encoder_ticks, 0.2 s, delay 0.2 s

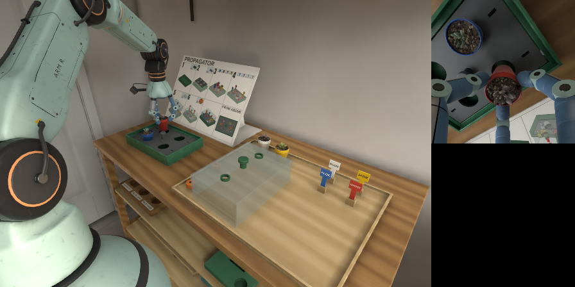R joints 56 40 76 11 61 6, 318 -487 86, 0 3 -100, 39 -92 -3, 40, tips 0 -27 146, 24 14 146, -25 14 146. Torso joints 208. Base. Camera -474 -19 474, 63 -60 -49, -70 -72 -3
2685,2502,2909,2170,2739,2114,40,0,-27,146,24,14,146,-25,14,146,208,0,0,2048

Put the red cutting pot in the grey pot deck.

2682,2507,2927,2171,2706,2113,25,0,-18,143,12,7,141,-12,8,141,208,0,0,2048
